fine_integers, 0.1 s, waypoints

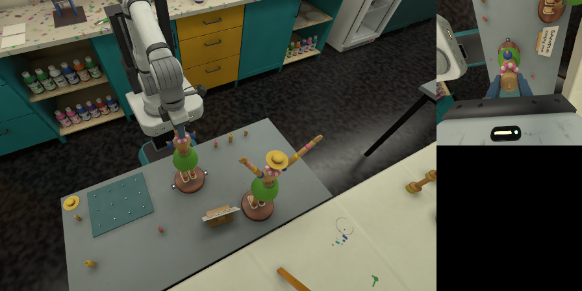R 464 -40 1090, 0 0 -100, 100 -7 0, 34. Base. Camera 924 -171 1662, -49 30 -82, 51 86 1
46400,-4037,108986,-23013,-21383,-50,3437,0,0,0

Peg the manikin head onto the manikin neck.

46401,-4022,108585,-22994,-21358,65,0,-58,-1,1
